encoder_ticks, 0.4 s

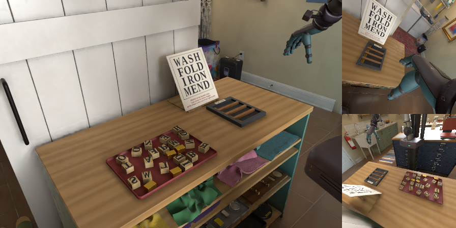R joints 44 7 22 107 19 33 -36, 507 -126 319, 0 0 -100, 100 0 0, 96, tips 15 -12 123, 21 106 124, 4 106 125, -13 107 122, -28 104 102. Torso joints 747. Base. Camera -243 684 636, 82 -30 -49, -36 -93 -3
2544,2133,2302,3268,2269,2419,1644,96,15,-12,123,21,106,124,4,106,125,-13,107,122,-28,104,102,747,0,0,2048

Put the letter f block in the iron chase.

2543,2133,2302,3267,2268,2421,1645,85,15,-12,123,17,106,124,4,62,110,-13,65,116,-26,80,109,747,0,0,2048
